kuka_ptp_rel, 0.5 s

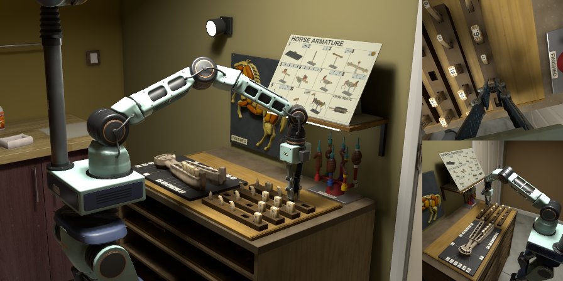R joints 5 61 -35 66 34 62 47, 613 -245 59, -1 0 -100, 100 3 -1, 16. Torso joints 407. Base. Camera -711 -1538 767, 57 77 -27, 80 -60 1

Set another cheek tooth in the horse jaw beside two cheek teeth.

PTP_REL {A1 -0.02, A2 -0.25, A3 -0.09, A4 -0.15, A5 -0.14, A6 0.37, A7 0.11}
GRIP(0.0)
